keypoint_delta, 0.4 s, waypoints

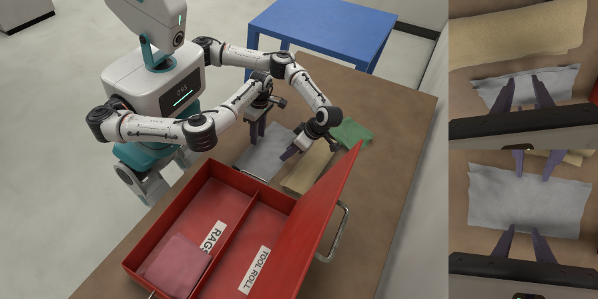R 133 866 797, 5 100 -4, -60 0 -80, 42. L 237 866 719, -30 93 22, -60 -1 -80, 42. Base. Camera 904, 0 76 65, 100 -1 0

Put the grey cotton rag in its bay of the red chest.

R500521500500499500500499500 L500520500501501501501501501 B500500500
